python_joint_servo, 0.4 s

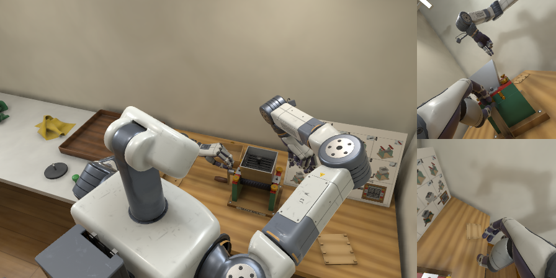R joints 110 12 -112 78 92 -109 145, 586 -119 1026, 0 0 -100, 6 -100 0, 35, tips 15 22 125, 24 72 125, 6 72 126, -10 41 66, -21 39 60. L joints 36 43 -43 70 141 -58 -96, 591 179 848, 21 -69 -70, -20 67 -72, 6, tips 14 -43 120, 24 -64 126, 6 -65 125, -10 -40 66, -22 -39 60. Torso joints 670. Base. Camera -201 -365 1780, 61 49 -63, 60 -80 -3
right.servo_j([1.923, 0.212, -1.954, 1.361, 1.614, -1.897, 2.526])
right.gripper.move(0.035)
right.move_thumb(0.015, 0.022, 0.125)
right.move_index(0.024, 0.072, 0.125)
right.move_middle(0.006, 0.072, 0.126)
right.move_ring(-0.010, 0.041, 0.066)
right.move_little(-0.021, 0.039, 0.060)
left.servo_j([0.623, 0.744, -0.742, 1.224, 2.457, -1.019, -1.671])
left.gripper.move(0.006)
left.move_thumb(0.014, -0.043, 0.120)
left.move_index(0.024, -0.064, 0.126)
left.move_middle(0.006, -0.065, 0.125)
left.move_ring(-0.010, -0.040, 0.066)
left.move_little(-0.022, -0.039, 0.060)
torso.move(0.670)
base.move(0.000, 0.000, 0.000)

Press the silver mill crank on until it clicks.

right.servo_j([1.922, 0.213, -1.954, 1.360, 1.613, -1.896, 2.525])
right.move_thumb(0.015, 0.021, 0.125)
right.move_index(0.024, 0.072, 0.126)
right.move_middle(0.006, 0.072, 0.125)
left.servo_j([0.626, 0.739, -0.743, 1.227, 2.457, -1.017, -1.669])
left.gripper.move(0.010)
left.move_thumb(0.017, -0.039, 0.122)
left.move_ring(-0.010, -0.040, 0.067)
left.move_little(-0.021, -0.039, 0.060)
